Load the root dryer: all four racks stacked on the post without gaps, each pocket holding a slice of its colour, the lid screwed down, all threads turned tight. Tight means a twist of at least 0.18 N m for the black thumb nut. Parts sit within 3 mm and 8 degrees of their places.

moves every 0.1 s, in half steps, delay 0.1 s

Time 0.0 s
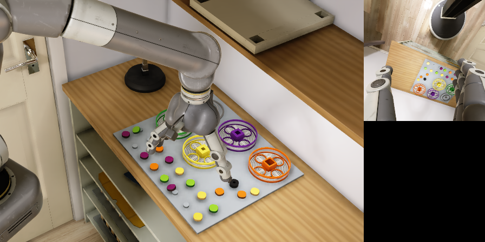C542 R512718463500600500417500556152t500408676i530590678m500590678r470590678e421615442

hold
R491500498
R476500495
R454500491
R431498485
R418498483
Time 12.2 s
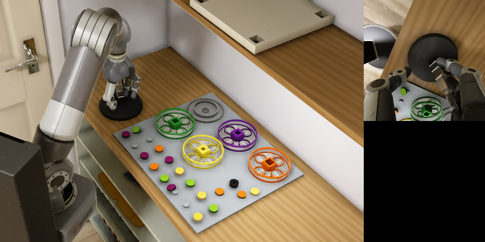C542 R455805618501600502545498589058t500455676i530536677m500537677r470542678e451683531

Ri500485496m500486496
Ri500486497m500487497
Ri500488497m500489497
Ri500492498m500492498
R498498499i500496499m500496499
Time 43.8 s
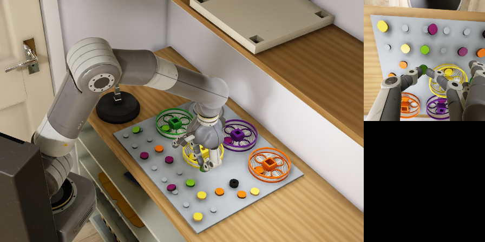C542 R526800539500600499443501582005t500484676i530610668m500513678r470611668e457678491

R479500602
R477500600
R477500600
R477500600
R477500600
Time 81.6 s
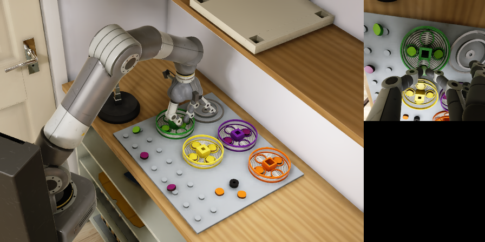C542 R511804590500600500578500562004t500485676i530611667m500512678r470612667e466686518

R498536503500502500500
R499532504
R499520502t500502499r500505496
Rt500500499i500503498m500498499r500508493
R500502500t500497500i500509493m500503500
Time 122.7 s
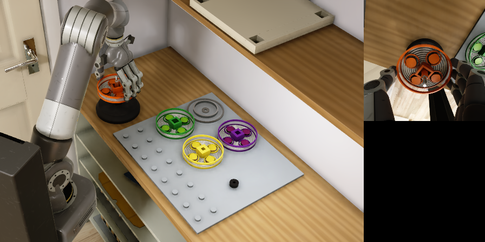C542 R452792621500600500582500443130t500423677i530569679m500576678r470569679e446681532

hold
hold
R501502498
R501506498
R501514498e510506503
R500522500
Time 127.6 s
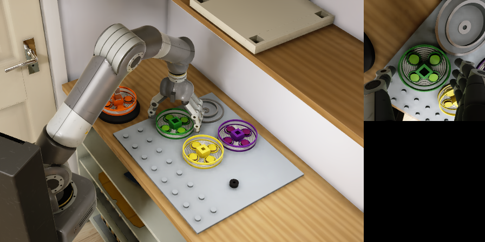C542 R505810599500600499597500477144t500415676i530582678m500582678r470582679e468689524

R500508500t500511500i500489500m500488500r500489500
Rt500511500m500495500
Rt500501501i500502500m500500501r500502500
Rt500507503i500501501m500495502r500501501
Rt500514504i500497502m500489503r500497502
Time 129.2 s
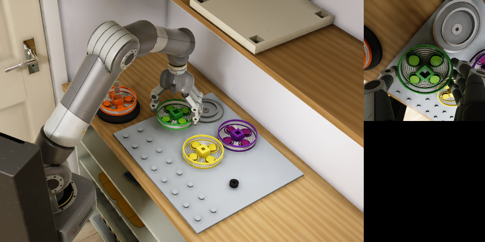C542 R505799599500600500597500476129t500425677i530571679m500577678r470572679e464686522

R445430496499508502500
R424444495499508502500
R417448497500508500500
R422440501500508500500
R424444515499508502500
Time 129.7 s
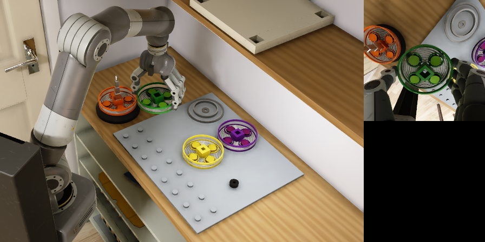C542 R486781598501600501595500468129t500425677i530571679m500577678r470572679e448677515

R424460535499508502500
R421478551499508502500
R423490559499508502500
R426498562499508502500e516512535
R429502564500508500500e518516539
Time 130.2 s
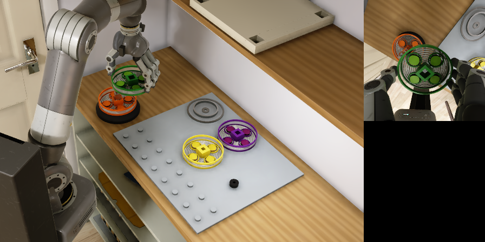C542 R467773608500600500592500461129t500425677i530571679m500577678r470572679e441675518

R442504554502506501500
R457502540502504501500
R478500523
hold
hold
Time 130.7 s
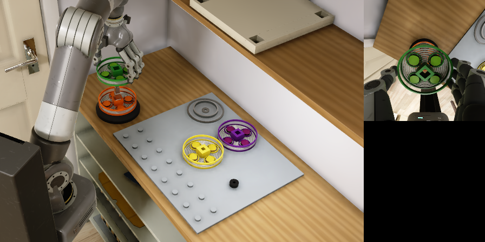C542 R453774621500600500590500457129t500425677i530571679m500577678r470572679e444679527

hold
R498500499
R497500500
R496502502
R498514503
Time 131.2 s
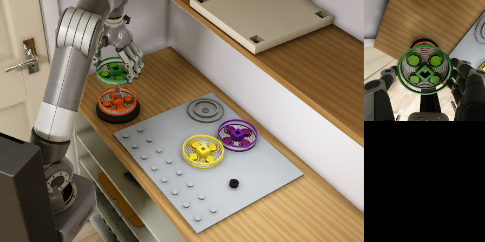C542 R452774621500600500590500457129t500425677i530571679m500577678r470572679e444679526

R499530502
R500548500
R500564497
R501564498
R500552500
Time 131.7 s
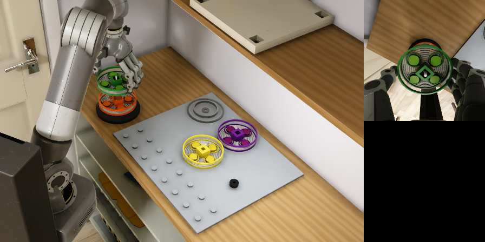C542 R452784622500600500590500457129t500425677i530571679m500577678r470572679e446680529

R500540500
R498532499
R500526500e512508507
R501524498i500494501r500493501
R500524500
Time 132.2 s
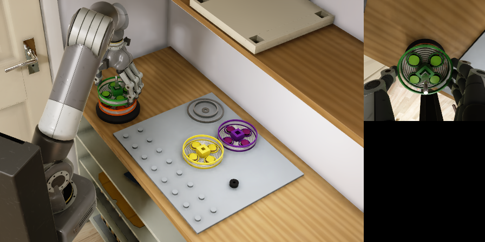C542 R452797622500600500590500457129t500425677i530571679m500577678r470572679e449683533

R498520499
R500512500
R500504500
hold
hold
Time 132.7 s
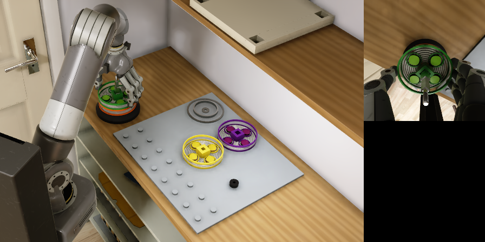C542 R452800622500600500590500457129t500425677i530571679m500577678r470572679e451684535

Rt500507501i500497500m500492501r500497500
Rt500501500i500500501m500500501r500500501
R500498500t500499500i500502500m500502500r500502500
R500496500t500498500i500503500m500503500r500503500
R501484496t500496500i500504500m500503500r500503500
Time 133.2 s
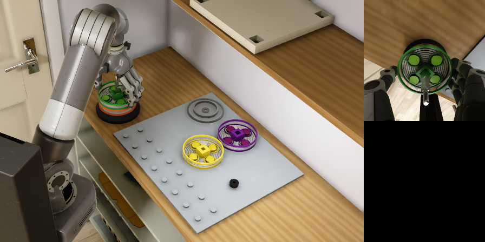C542 R452800622500600500590500457133t500423677i530573680m500579678r470574679e450684535

R507470488t500493500i500508500m500506500r500508500
R516462465500492500500t500493499i500508499m500504500r500507499
R529464444500482500500m500501500r500505499
R541478433500474500500i500503499
R547494430499468502500
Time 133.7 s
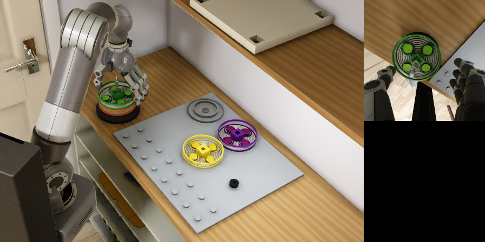C542 R457792612500600501594500465145t500416676i530581679m500584678r470582679e447679526

R560502440499464502500t500499500e504490461
R572504451498464499500r500501500e517498470
R579506465498466499500e526504482
R580508473499466502500t500501500m500499500r500500499
R583506480500466500500r500499500
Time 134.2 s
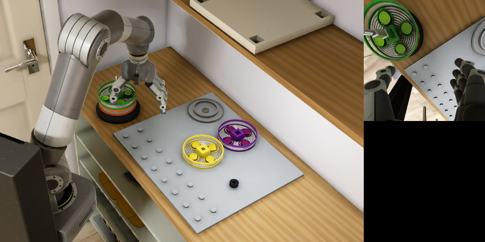C542 R476793598500600500600500499145t500414676i530582678m500583678r470583678e448677515

R585506484500466500500
R585506487498464499500
R588508489498464499500
R586508489500466500500
R586508489501466498500e550526493
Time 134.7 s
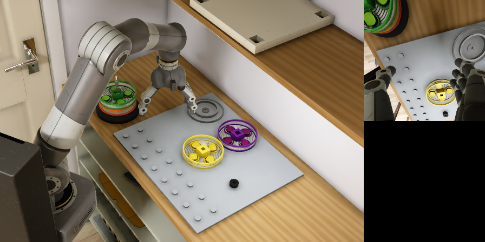C542 R500795594499600500594501533143t500416676i530582678m500582678r470582678e460682514

R585506487501466498500e552528491
R587506488501466498500
R586506489501466498500
R583508490498464499500
R584508488498464499500
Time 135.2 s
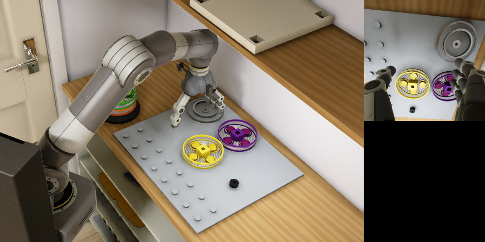C542 R524797591499600500578501563143t500416676i530582678m500582678r470582678e474690513

R586508489501466498500
R587508488501466498500e547542498
R584510488501466498500e547546500
R581514489500466500500e541546506
R576516489498468499500e537546510
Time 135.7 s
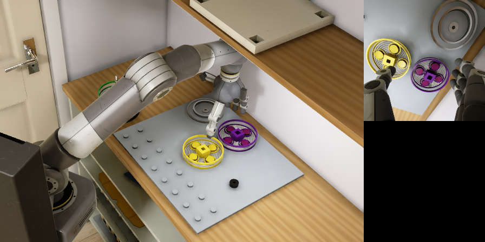C542 R548799587499600500552500585143t500416676i530582678m500582678r470582678e487701513

R555518494500476497500
R532518497501484498500
R513510500501492498500
R503504500
hold
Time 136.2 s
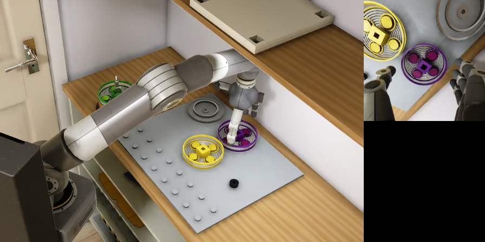C542 R559803586499600500537500593143t500416676i530582678m500582678r470582678e494710515

hold
hold
R500506500
R498514499
R497528500
R500536500
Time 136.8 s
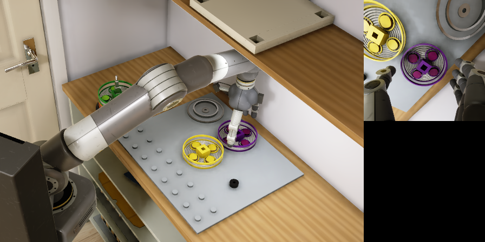C542 R558805585500600500537500593143t500416676i530582678m500582678r470582678e494711515

R500532500
R500522500t500504500i500497500m500496500r500496500
R498510499t500512500i500489500m500488500r500489500
R500504500r500489500
Rt500500501i500501500m500501500r500501500
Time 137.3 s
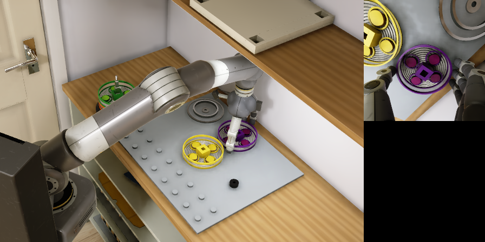C542 R558812585500600500537500593134t500420676i530578679m500577678r470578678e496713515

Rt500505503i500502501m500497502r500502501
Rt500513504i500498502m500492503r500498502
Rt500518503i500493502m500490502r500493502
Rt500517502i500492501m500488502r500491501
Rt500516501i500494500m500485502
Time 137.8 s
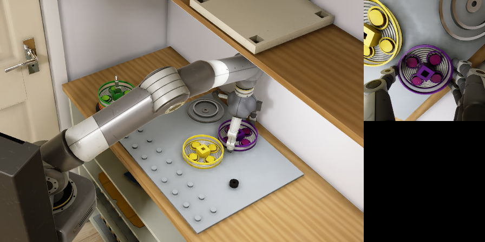C542 R558812585500600500537500593130t500425678i530573680m500578678r470573680e496713515

Rt500515501m500484502
hold
R498496499
R498480499
R499460502
R492434501
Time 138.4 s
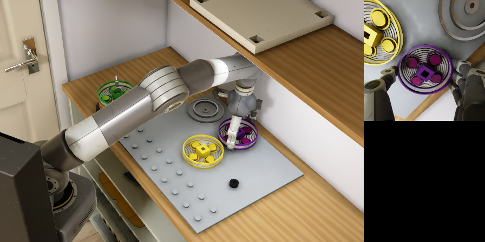C542 R558809585500600500537500593130t500425677i530572680m500578678r470572679e495712515

R476420502500502500500
R443436502500504500500e463452482
R410466503499506502500e458448476
R398482503499506502500e451446478
R395484506500506500500e448446483
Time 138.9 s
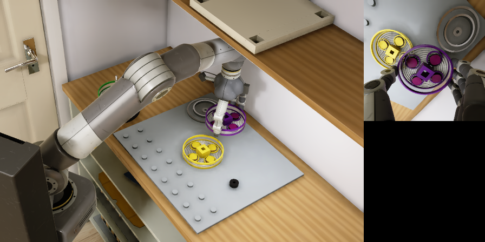C542 R543794586500600500540500591130t500425677i530572680m500578678r470572679e486700511

R398486503500506500500e448452486
R398484503499504502500e447454487
R396478505499504502500e444458491
R398474506500506503500
R400470503500506503500
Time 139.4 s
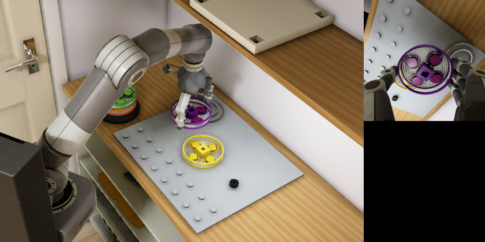C542 R514790588501600500545500589130t500425677i530572680m500578678r470572679e471686507

R402466504499504502500
R401464505499504502500
R402462507499506502500
R405462513499506502500
R406464525500504503500e447484500
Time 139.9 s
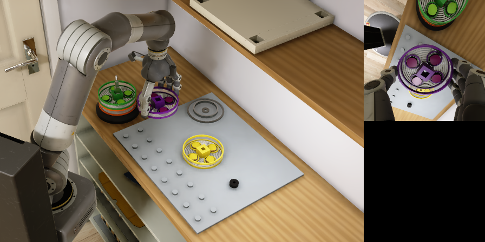C542 R487780589501600500550500587130t500425677i530572680m500578678r470572679e450676506

R408470539500504503500e470492507
R414476551499506502500e492500517
R425484566500506500500e519510532
R432490577502504501500e538518543
R442498584500504503500
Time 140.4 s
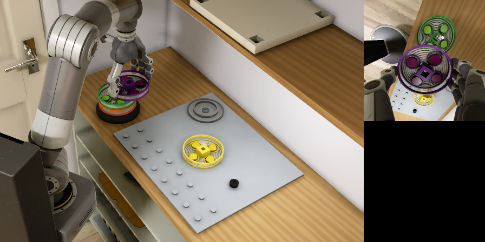C542 R463773603500600500554500584130t500425677i530572680m500578678r470572679e443674510

R452502584502504501500
R465504566500504500500
R478502543
R489500522
R498500506503500500500
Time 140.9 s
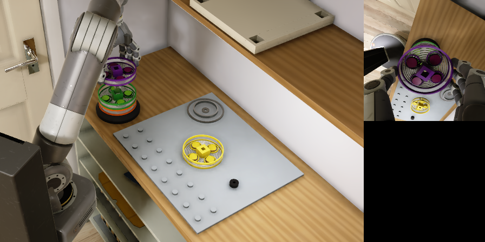C542 R452774621500600499557501582130t500425677i530572680m500578678r470572679e452681525

hold
hold
hold
hold
R503498500
hold
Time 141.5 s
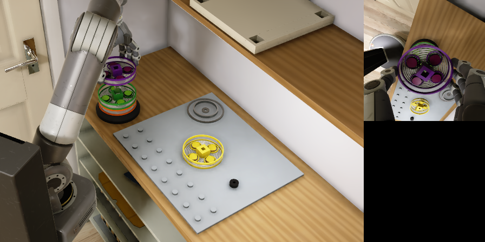C542 R452774621500600500557500582130t500425677i530572680m500578678r470572679e452681525

hold
hold
R497502498
R496508495500502500500
R498526496
R498542499
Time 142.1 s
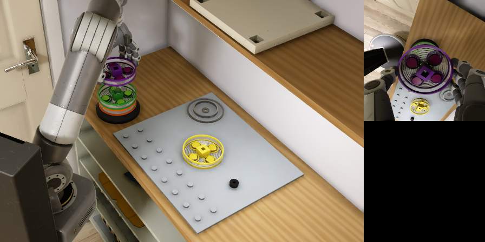C542 R452775621500600500558500582130t500425677i530572680m500578678r470572679e452681525

R500550500
R500548500
R498542499
R500532500e517510508
R500526500
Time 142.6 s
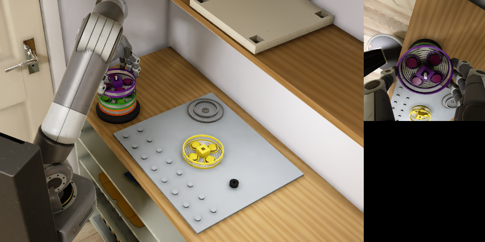C542 R452787621500600499558500582130t500425677i530572680m500578678r470572679e455684528

R500524500
R500520500
R500516500
hold
R500502500
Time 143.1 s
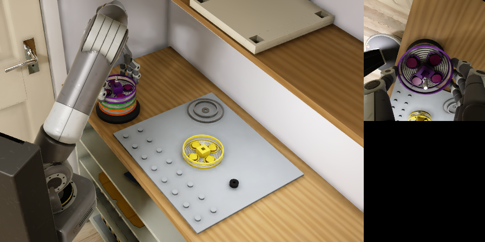C542 R452793621500600500558500582130t500425677i530572680m500578678r470572679e458686530

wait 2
Rt500507501i500497500m500493501r500497500
Rt500501500i500500501m500500501r500500501
R500498500t500499500i500502500m500502500r500502500
R501496498t500498500i500503500m500503500r500503500
R504484495t500496500i500504500m500503500r500503500
R512468491t500493500i500508500m500506500r500507500
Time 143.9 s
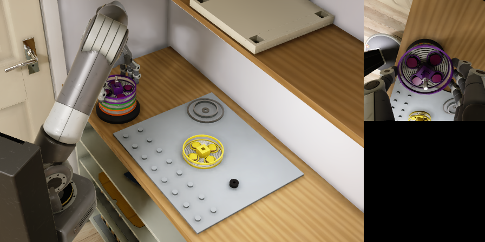C542 R452794621500600500558500582134t500423677i530574680m500580678r470574679e458686530

R538462473t500493499i500508499m500503500r500507499
R562466454i500505499r500505499
R578480443m500498501r500503499
R583494440i500501499m500499500e504488451
R584504438e511494456
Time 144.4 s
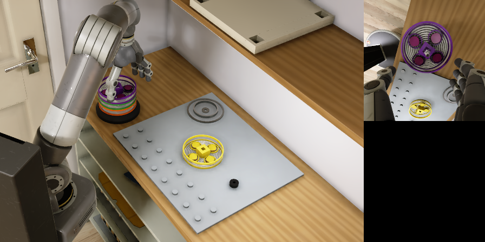C542 R465786611500600500558500582145t500416676i530582679m500584678r470582679e455681520

R586508439500498500500m500499500
R584512438
R581516439
R583518440
R583520440e525508474
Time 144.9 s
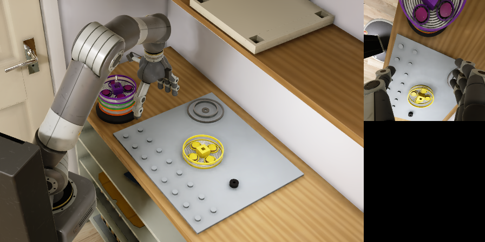C542 R488788594500600501557500582145t500415675i530583678m500583678r470583678e457679509

R583522440
R583524440498498499500
R580524440
R579526442
R581528443e536520475
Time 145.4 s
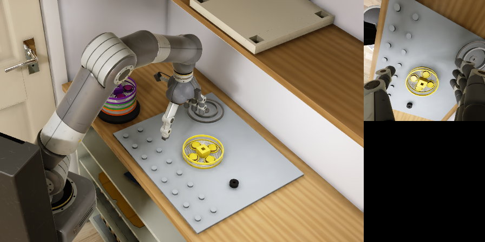C542 R511795577500600500556500583145t500415675i530583678m500583678r470583678e464682502

R573530447
R552530461
R531526478
R513514490
hold
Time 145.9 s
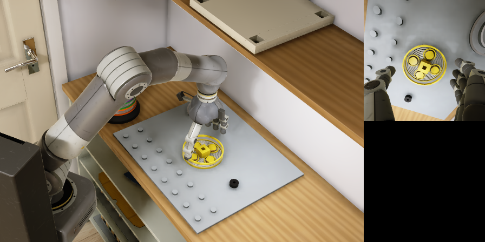C542 R528803565499600500556500583145t500415675i530583678m500583678r470583678e473687497

hold
R499500502
hold
hold
hold
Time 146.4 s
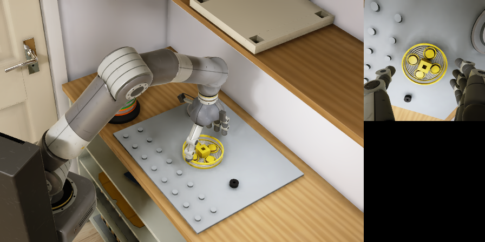C542 R528803564500600500556500583145t500415675i530583678m500583678r470583678e473687497

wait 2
R499508502
R499518502
R500528500
R500536500
R500532500
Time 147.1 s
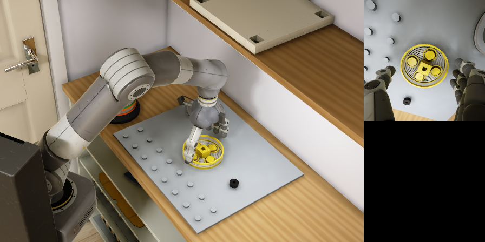C542 R528807565500600500556500583145t500415675i530583678m500583678r470583678e475688497

R499520502t500505500i500496500m500496500r500497500
R498510499t500513500i500488500m500488500r500489500
R500504500m500488500r500489500
Rt500501501i500501500m500500501r500501500
R500500500t500505503i500501501m500497502r500502501
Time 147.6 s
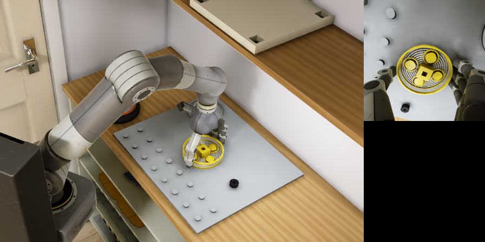C542 R528812565500600500556500583131t500422675i530573678m500577678r470574679e477690498

Rt500513504i500498502m500493503r500498502
Rt500517503i500492502m500491502r500493502
Rt500517502i500492501m500488502r500492501
Rm500486501r500492500
hold
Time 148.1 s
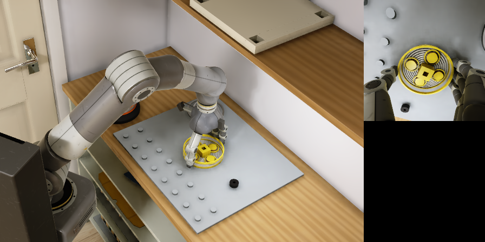C542 R528812565500600500556500583130t500425678i530572680m500579679r470574680e477690498

Rt500516501m500486502
R500498500
R500482500
R500458500
R500430500e473480490
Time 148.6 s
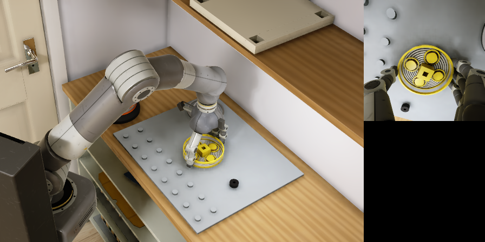C542 R528811565500600500556500583129t500425677i530571679m500578678r470574679e476690498

R496412502500502500500e463474490
R470418507500504500500e450468497
R438434516499506502500
R418456523499506502500
R407472527500504500500
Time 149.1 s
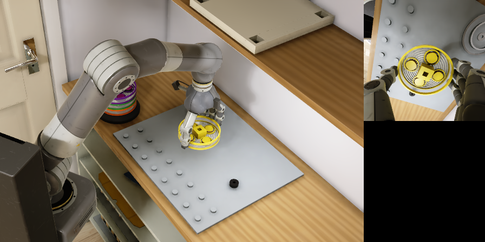C542 R521790566500600500558500581129t500425677i530572679m500578678r470574679e464681497

R401478525500504500500
R401478525499506502500
R402478527500506503500
R402480527500504503500
R401478525499506502500
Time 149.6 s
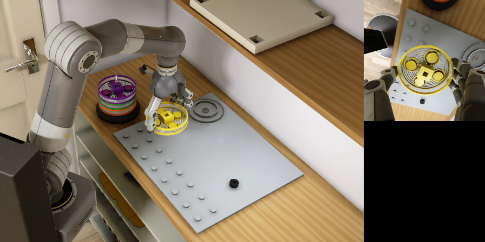C542 R494784574500600500562500578129t500425677i530572679m500578678r470574679e442673501

R401478525500506500500
R402478527502504501500
R404478528500504503500
R404478531499506502500e431500508
R408480536499506502500e444502508
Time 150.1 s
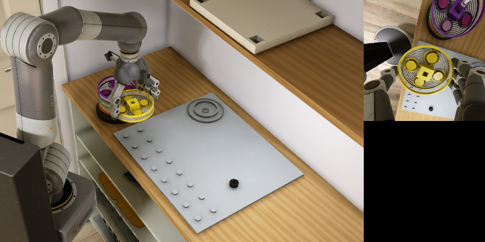C542 R466778582500600500566500575129t500425677i530572679m500578678r470574679e418670504

R424484548500504503500
R444484558502504501500
R465488559502504501500e613502503
R481494558500502503500e630512517
R495500559500502503500e610522533
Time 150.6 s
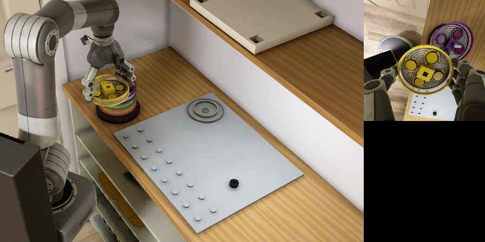C542 R447773595501600500570500572129t500425677i530572679m500578678r470574679e425670505

R504500558e584524541
R511500568501504498500e577530553
R523504582501504498500t500515502m500485503r500492502
R527506573502504501500
R521504551e522524544
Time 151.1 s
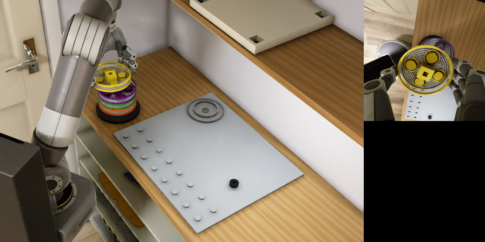C542 R449773614500600499572500570129t500425677i530572679m500578678r470574679e451679519

R509500524
R503498510501500498500
hold
hold
R498502496
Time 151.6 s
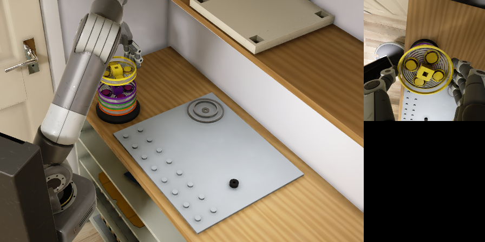C542 R452774622500600499573501568129t500425677i530571679m500578678r470573679e454682526

R496508495
R498522496
R500534500
R500536500
R500530500
